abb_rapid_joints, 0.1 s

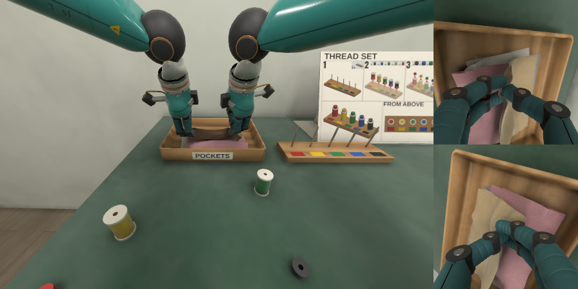R joints 87 31 -82 80 59 -67 -128, 591 -26 70, 45 3 -89, -82 -38 -43, 0, tips 0 -4 145, 12 -4 145, -12 4 148. L joints 93 43 -96 89 -115 58 80, 585 110 68, 44 1 -90, 90 5 44, 0, tips 0 4 142, 12 -6 145, -12 -7 145. Torso joints 481. Base. Head 3 32. Camera 198 5 258, 85 5 -53, 5 -100 0
T_ROB_R: MoveAbsJ [86.6,31.4,-81.9,80.4,58.9,-66.8,-127.9], vmax, fine, tool0;
T_ROB_R: g_MoveTo 0.0;
T_ROB_R: Set_thumb [0.0,-3.8,144.9];
T_ROB_R: Set_index [11.5,-4.3,144.6];
T_ROB_R: Set_middle [-11.5,4.0,148.3];
T_ROB_L: MoveAbsJ [92.9,43.0,-95.7,89.0,-115.4,58.4,80.4], vmax, fine, tool0;
T_ROB_L: g_MoveTo 0.0;
T_ROB_L: Set_thumb [0.0,3.9,141.7];
T_ROB_L: Set_index [11.5,-6.1,144.6];
T_ROB_L: Set_middle [-11.5,-7.1,144.6];
Set_torso [481.5];
Set_base [0.0,0.0,0.0];
Set_head [3.1,32.1];

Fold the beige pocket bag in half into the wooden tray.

T_ROB_R: MoveAbsJ [85.8,32.1,-82.1,83.2,57.1,-67.1,-124.3], vmax, fine, tool0;
T_ROB_R: Set_thumb [0.0,20.5,129.5];
T_ROB_R: Set_index [11.5,-19.7,135.5];
T_ROB_R: Set_middle [-11.5,-19.8,135.3];
T_ROB_L: MoveAbsJ [92.8,43.3,-96.4,91.5,-117.5,58.5,83.3], vmax, fine, tool0;
T_ROB_L: Set_thumb [0.0,-12.1,132.4];
T_ROB_L: Set_index [11.5,8.2,137.6];
T_ROB_L: Set_middle [-11.5,7.4,137.7];
Set_base [0.0,-0.2,0.0];
